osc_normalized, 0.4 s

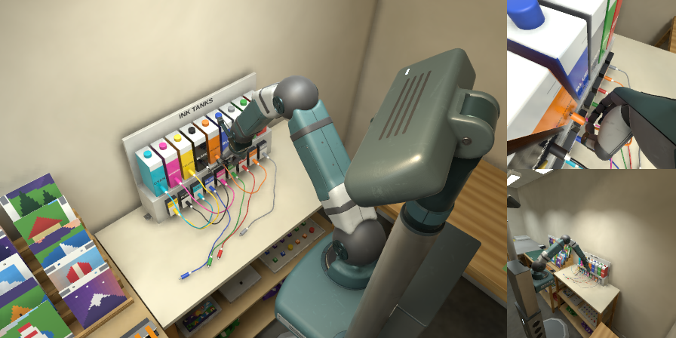R 638 -118 148, 46 50 -74, -8 -80 -59, 0, tips 18 37 106, 19 53 108, 7 43 73. Base. Camera -110 531 1197, 46 -50 -74, -73 -68 1

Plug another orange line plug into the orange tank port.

[0.000, 0.000, 0.000, 0.000, 0.000, 0.000, 1.00, 0.006, 0.052, -0.028, 0.012, -0.051, -0.031, 0.000, -0.003, -0.024, 0.000, 0.000, 0.000]
